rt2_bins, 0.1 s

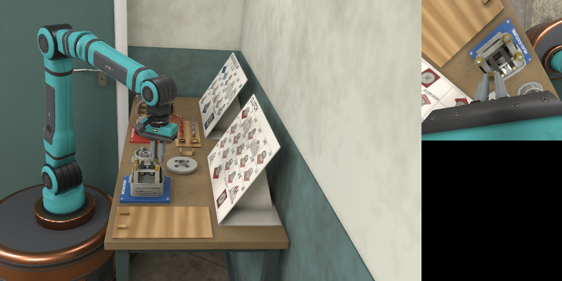R 413 -501 117, 0 0 -100, -84 54 0, 13. Camera 265 -1710 776, 23 87 -44, 97 -22 7

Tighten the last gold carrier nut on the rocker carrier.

0 128 128 128 128 128 87 255
